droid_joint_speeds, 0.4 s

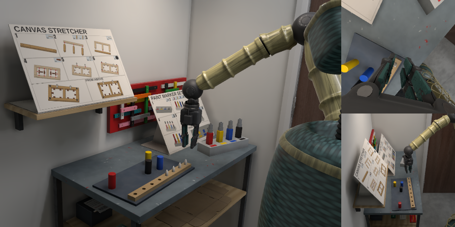R joints 147 22 22 107 -38 -54 97, 712 -210 914, -1 -1 -100, -90 -44 1, 24. Torso joints 467. Base. Camera -167 715 1368, 71 -65 -25, -66 -75 5

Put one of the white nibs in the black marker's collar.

[-0.10, -0.02, 0.06, 0.05, -0.10, 0.10, -0.15, 0.79, -0.001, 0.000, 0.000, 0.000]
